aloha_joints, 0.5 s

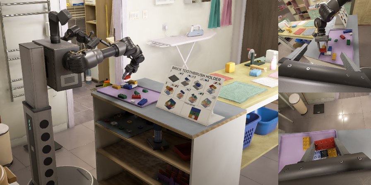R joints 101 -1 -130 56 -22 50 -109, 635 49 86, -16 55 -82, 96 27 0, 62. L joints 68 54 -36 132 -64 -4 -101, 507 167 291, 49 -75 -44, -85 -32 -42, 110. Torso joints 717. Base. Camera -842 -2090 870, 56 75 -33, 80 -60 0
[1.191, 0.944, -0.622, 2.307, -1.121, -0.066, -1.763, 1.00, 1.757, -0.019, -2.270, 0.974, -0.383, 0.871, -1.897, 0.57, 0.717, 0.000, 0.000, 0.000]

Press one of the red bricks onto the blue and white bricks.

[1.191, 0.944, -0.622, 2.306, -1.120, -0.066, -1.764, 1.00, 1.735, -0.028, -2.282, 0.950, -0.375, 0.873, -1.906, 0.45, 0.717, 0.000, 0.000, 0.000]
